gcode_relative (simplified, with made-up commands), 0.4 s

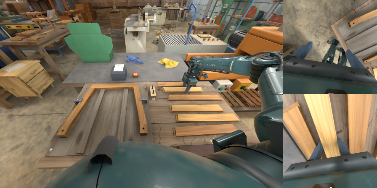R 508 -489 15, 0 1 -100, -96 28 0, 47. L 242 359 269, 1 0 -100, 50 -87 0, 110. Base. Head -17 46. Camera 106 -23 501, 66 -20 -72, -29 -96 0

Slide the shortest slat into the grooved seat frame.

T1 G91 G1 X0.4 Y3.4 Z50.1 A0.4 B0.0 C1.2 S35.5
